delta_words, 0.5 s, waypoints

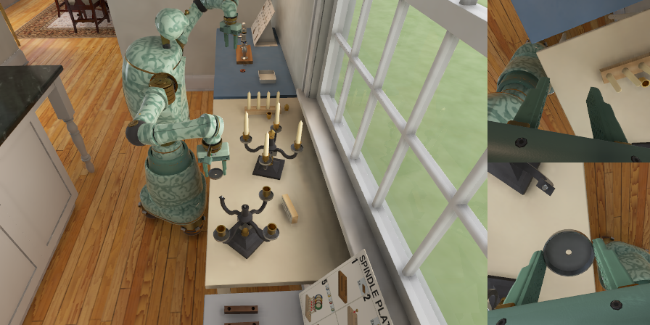R -103 814 833, 3 100 -1, -99 2 -12, 55. L -68 686 1697, 0 100 0, 86 0 -51, 44. Base. Camera 1023, 0 68 74, 100 0 0

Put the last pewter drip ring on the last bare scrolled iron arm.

R right 15 down 21 near 41 tipnear 1 cw 3 close 10 L right 0 tipaway 0 B500500500
